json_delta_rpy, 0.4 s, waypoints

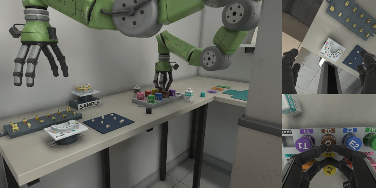R 447 -254 69, 0 0 -100, 0 100 0, 2, tips 19 -10 144, 18 8 144, -18 9 144, -18 -8 144. L 402 352 207, -1 0 -100, 52 -85 0, 126, tips 18 74 147, 18 -74 147, -18 -74 147, -18 74 147. Base. Camera -185 546 304, 68 -68 -26, -71 -71 1

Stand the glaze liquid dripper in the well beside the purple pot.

{"right": {"position": {"x": 36.7, "y": 17.2, "z": 30.4}, "rotation": {"roll": 0.3, "pitch": -0.1, "yaw": -4.8}, "grip": 0.27, "thumb": {"thumb_x": 0.0, "thumb_y": -15.0, "thumb_z": 3.0}, "index": {"index_x": 0.0, "index_y": 17.0, "index_z": 3.0}, "middle": {"middle_x": 0.0, "middle_y": 16.0, "middle_z": 3.0}, "ring": {"ring_x": 0.0, "ring_y": -17.0, "ring_z": 3.0}}, "left": {"position": {"x": -0.2, "y": 0.0, "z": 0.5}, "rotation": {"roll": 0.0, "pitch": 0.0, "yaw": -0.2}}, "base": {"forward": -0.6, "left": 0.1, "turn_left": 0.0}}
